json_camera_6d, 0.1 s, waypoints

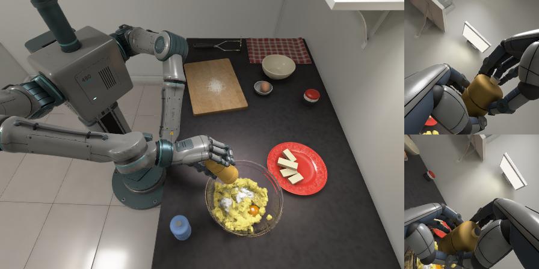R 33 73 553, 57 56 61, 78 -60 -19, 47, tips 15 16 122, 21 79 123, 4 77 123, -12 74 120, -28 77 107. L 55 92 578, 52 61 -60, -73 68 7, 46, tips 15 -15 122, 21 -76 123, 4 -77 123, -12 -76 119, -27 -72 108. Camera 714, -2 -56 -83
{"right": {"position": [0.033, 0.073, 0.553], "rotation": [-0.258, -0.578, 0.774, 0.780, -0.598, -0.186], "gripper": 0.047, "thumb": [0.015, 0.016, 0.122], "index": [0.021, 0.079, 0.123], "middle": [0.004, 0.077, 0.123], "ring": [-0.012, 0.074, 0.120], "little": [-0.028, 0.077, 0.107]}, "left": {"position": [0.055, 0.092, 0.578], "rotation": [-0.450, -0.401, -0.798, -0.726, 0.685, 0.065], "gripper": 0.046, "thumb": [0.015, -0.015, 0.122], "index": [0.021, -0.076, 0.123], "middle": [0.004, -0.077, 0.123], "ring": [-0.012, -0.076, 0.119], "little": [-0.027, -0.072, 0.108]}}

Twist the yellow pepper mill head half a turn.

{"right": {"position": [0.033, 0.073, 0.553], "rotation": [-0.201, -0.622, 0.757, 0.799, -0.551, -0.241], "gripper": 0.031, "thumb": [0.019, 0.057, 0.106], "index": [0.020, 0.054, 0.118], "middle": [0.005, 0.060, 0.119], "ring": [-0.012, 0.072, 0.120], "little": [-0.028, 0.073, 0.107]}, "left": {"position": [0.055, 0.090, 0.578], "rotation": [-0.444, -0.398, -0.802, -0.727, 0.684, 0.064], "gripper": 0.032, "thumb": [0.018, -0.058, 0.104], "index": [0.020, -0.052, 0.117], "middle": [0.004, -0.062, 0.119], "ring": [-0.012, -0.068, 0.118], "little": [-0.028, -0.072, 0.108]}}
